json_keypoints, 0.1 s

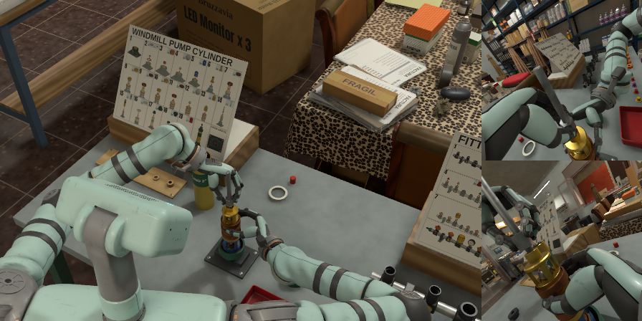R 466 -124 147, 24 95 -22, 97 -24 0, 40, tips 14 14 104, 20 67 105, 5 67 105. L 469 -116 234, -35 -24 -91, -33 94 -12, 13, tips 14 -27 104, 20 -53 105, 5 -51 104. Base. Camera -414 -245 1214, 72 8 -69, 10 -100 -1
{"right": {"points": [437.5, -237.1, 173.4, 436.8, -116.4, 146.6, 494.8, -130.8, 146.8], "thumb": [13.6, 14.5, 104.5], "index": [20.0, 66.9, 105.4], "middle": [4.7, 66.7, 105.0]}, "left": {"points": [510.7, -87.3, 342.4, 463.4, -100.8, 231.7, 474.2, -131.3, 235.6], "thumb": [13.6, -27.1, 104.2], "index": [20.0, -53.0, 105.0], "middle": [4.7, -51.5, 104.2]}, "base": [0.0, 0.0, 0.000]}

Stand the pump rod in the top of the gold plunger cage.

{"right": {"points": [436.9, -237.5, 173.3, 443.2, -118.5, 146.5, 486.7, -129.3, 146.6], "thumb": [14.6, 33.3, 100.5], "index": [18.9, 54.9, 103.6], "middle": [4.4, 56.6, 102.8]}, "left": {"points": [517.9, -100.0, 341.6, 469.1, -107.0, 231.8, 470.3, -126.8, 234.4], "thumb": [13.4, -37.8, 101.0], "index": [18.8, -46.0, 102.9], "middle": [4.7, -47.6, 102.7]}, "base": [0.0, 0.1, 0.000]}
